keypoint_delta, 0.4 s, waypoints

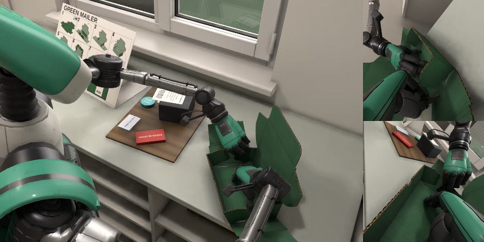R 187 824 610, 0 100 5, -20 -5 98, 96, tips 13 -13 121, 21 104 125, 4 106 125, -13 106 122, -28 104 102. L 199 795 748, 59 80 9, -16 1 99, 0, tips 12 -39 124, 17 -50 125, 6 -45 62, -10 -43 56, -22 -41 51. Base. Camera 1618, 1 66 75, 100 -1 0

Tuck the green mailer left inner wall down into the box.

R503503496495502505496497505t506505501i500502500m501499501r500500500l500500500 L505511501497501500497501500t507467483i508535478m500500500r500501500l500500500 B500500500
